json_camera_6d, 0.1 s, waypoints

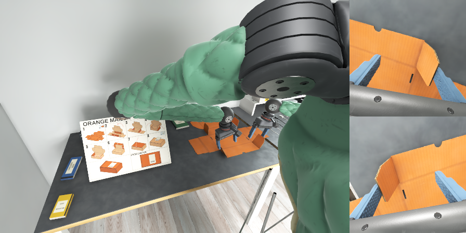R 507 121 1019, -24 87 43, -92 -6 -40, 97. L 305 156 957, 23 79 57, -92 37 -14, 96. Base. Camera 700, 1 -86 -51
{"right": {"position": [0.507, 0.121, 1.019], "rotation": [0.319, 0.493, -0.809, -0.916, -0.059, -0.397], "gripper": 0.097}, "left": {"position": [0.305, 0.156, 0.957], "rotation": [0.322, 0.492, -0.809, -0.917, 0.374, -0.138], "gripper": 0.096}, "base": [0.000, 0.000, 0.000]}

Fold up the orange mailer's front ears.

{"right": {"position": [0.494, 0.119, 1.014], "rotation": [0.319, 0.488, -0.812, -0.896, -0.124, -0.426], "gripper": 0.078}, "left": {"position": [0.316, 0.149, 0.959], "rotation": [0.323, 0.485, -0.813, -0.897, 0.430, -0.100], "gripper": 0.078}, "base": [0.000, 0.000, 0.000]}
